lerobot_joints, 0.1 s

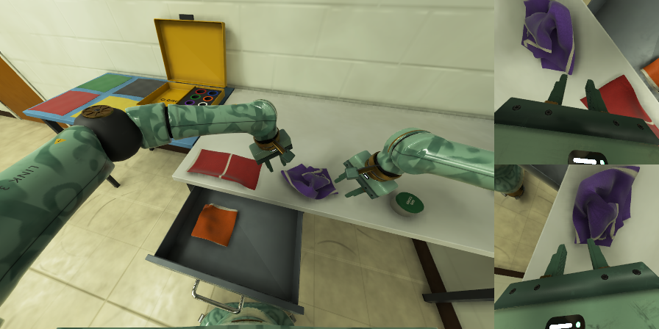R joints 87 72 -89 123 97 -81 -41, 456 -299 875, 24 13 -96, 85 44 27, 40. L joints 97 4 -96 76 108 -73 -70, 534 -99 887, 11 -33 -94, -28 90 -35, 36. Torso joints 267. Base. Head 0 49. Camera 174 0 1299, 66 0 -75, 0 -100 0
{"right_j1.pos": 87.2, "right_j2.pos": 72.2, "right_j3.pos": -88.7, "right_j4.pos": 123.0, "right_j5.pos": 96.8, "right_j6.pos": -80.9, "right_j7.pos": -41.4, "right_grip.pos": 36, "left_j1.pos": 96.7, "left_j2.pos": 3.7, "left_j3.pos": -96.5, "left_j4.pos": 76.0, "left_j5.pos": 107.9, "left_j6.pos": -73.2, "left_j7.pos": -69.5, "left_grip.pos": 33, "t1.pos": 267.0, "forward.pos": 0.0, "left.pos": 0.0, "turn_left.pos": 0.0, "pan.pos": 0.0, "tilt.pos": 48.7}

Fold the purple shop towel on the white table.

{"right_j1.pos": 85.7, "right_j2.pos": 71.2, "right_j3.pos": -89.2, "right_j4.pos": 122.0, "right_j5.pos": 94.6, "right_j6.pos": -79.2, "right_j7.pos": -41.6, "right_grip.pos": 36, "left_j1.pos": 94.5, "left_j2.pos": -6.1, "left_j3.pos": -96.5, "left_j4.pos": 60.1, "left_j5.pos": 111.8, "left_j6.pos": -78.1, "left_j7.pos": -76.6, "left_grip.pos": 33, "t1.pos": 266.9, "forward.pos": -0.2, "left.pos": 0.1, "turn_left.pos": 0.0, "pan.pos": -0.1, "tilt.pos": 48.6}
